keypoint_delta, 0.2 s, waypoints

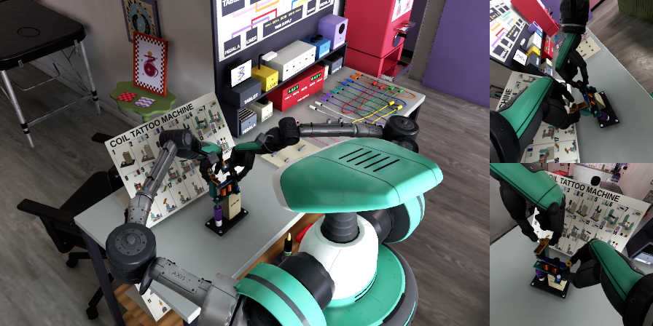R -27 890 993, -32 90 -30, -75 -4 66, 3, tips 16 35 124, 17 60 126, 7 44 63, -10 43 56, -22 42 51. L -95 850 951, 2 100 3, -57 4 -82, 12, tips 15 -27 124, 15 -66 125, 6 -43 74, -10 -40 66, -21 -39 60. Base. Camera 1950, 0 65 76, 100 0 0

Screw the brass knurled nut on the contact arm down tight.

R499499499496499503503500497t503518494i502483494m500500500r500499500l500500500 L499499498498501498501500507t500500500i500500500m500500500l500500500 B500501500
